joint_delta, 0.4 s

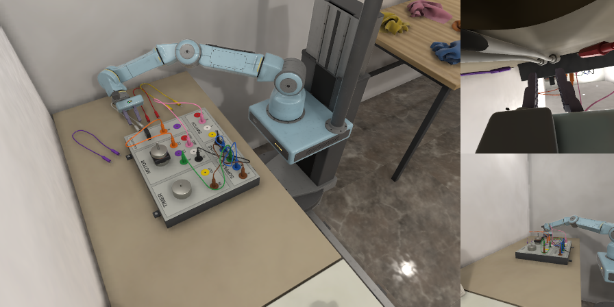R joints 43 77 44 42 -27 114 30, 671 -193 33, -2 85 -53, -100 -2 0, 27. Torso joints 428. Base. Camera 796 850 918, -32 -59 -74, -87 49 -2

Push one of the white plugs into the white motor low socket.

R519492505572560389558500 B500500500
